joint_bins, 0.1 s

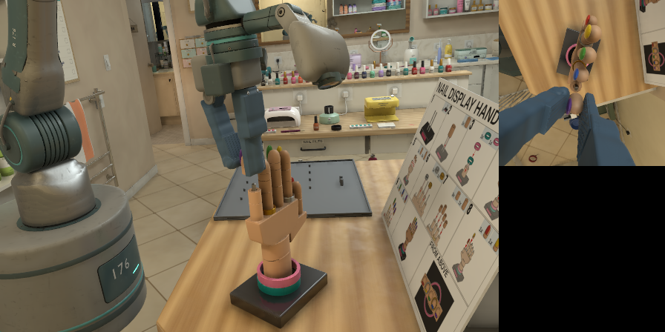R joints 19 17 98 0 60 97, 538 -176 1119, 7 -3 -100, 90 -43 8, 17. Torso joints 190. Camera 688 -659 1291, -29 90 -33, 96 27 -10

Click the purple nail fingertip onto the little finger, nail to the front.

128 128 128 128 128 128 0 128
